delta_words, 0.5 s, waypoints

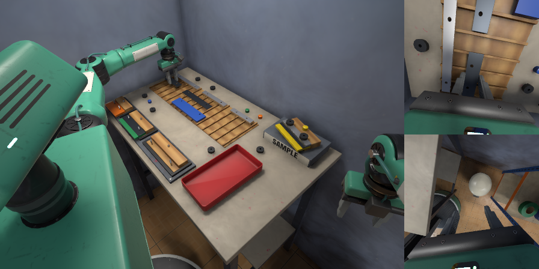R 311 532 262, 0 100 -1, 92 -1 -38, 61. L -208 619 1089, 0 100 0, -79 0 -62, 31. Base. Camera 652, -6 68 73, 100 9 0

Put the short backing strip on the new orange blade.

R up 1 near 1 tipaway 0 L left 67 up 48 near 53 tipaway 0 close 9 B500500500
